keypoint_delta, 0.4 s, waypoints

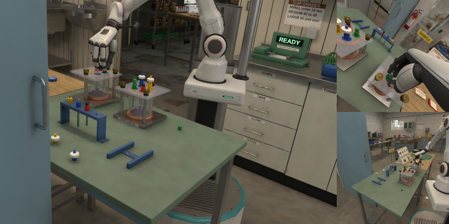R -261 440 1600, 1 100 -3, -45 -2 -89, 16, tips 21 46 176, 36 85 178, 8 83 177, -14 60 81, -31 58 73. Base. Camera 611, 4 37 93, 99 -11 0

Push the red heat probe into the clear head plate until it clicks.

R498494500505500510495500490t501495501i498506500m501509501r500497511l501498508 B501500500
